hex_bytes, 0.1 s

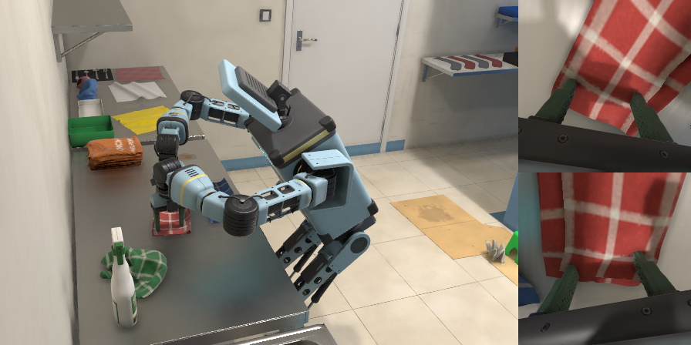R -297 971 1667, 0 100 2, -89 0 -46, 72. L -268 971 1461, -1 100 0, 89 1 45, 72. Base. Camera 1887, 2 46 89, 100 -3 0

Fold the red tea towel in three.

7FF7FD80580080080058080080080080080080058A800800800
